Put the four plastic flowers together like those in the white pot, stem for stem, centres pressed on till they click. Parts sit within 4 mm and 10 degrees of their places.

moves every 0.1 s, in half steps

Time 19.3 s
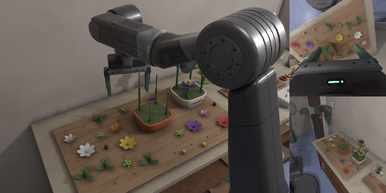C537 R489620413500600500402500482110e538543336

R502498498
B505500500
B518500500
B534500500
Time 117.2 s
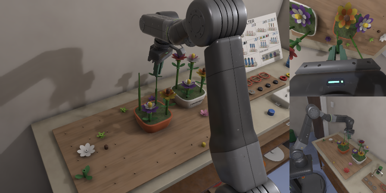C537 R515641474488599509441500419012e541550384

R500514498
R500530498
R500544498
R500552498
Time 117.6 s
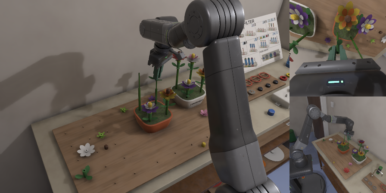C537 R515647474488599509441500419012e540551385

R500550498
R500542498
R500530498
R502520498500500500510
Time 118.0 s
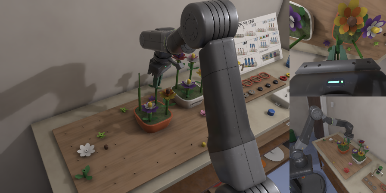C537 R515657474488599509441500419013e539554389

hold
hold
hold
hold
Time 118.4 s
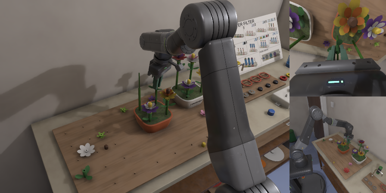C537 R515657473488599509441500419022e538554389

R502502500
hold
hold
R502484500
R498470502500500500528
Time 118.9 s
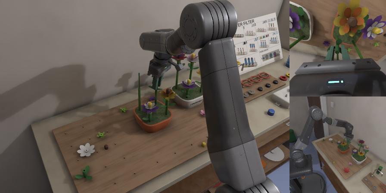C537 R515656474488599509441500419023e539554389

R486470508500498498500
R470484518498494498500
R449500533496488496500
R433512541496484492500
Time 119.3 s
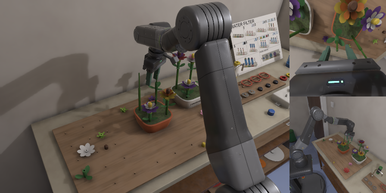C537 R508653478489599506445499416050e535557392

R423534535496482490500
R422552523496480490500
R428568505496478492500
R434574489498478494500
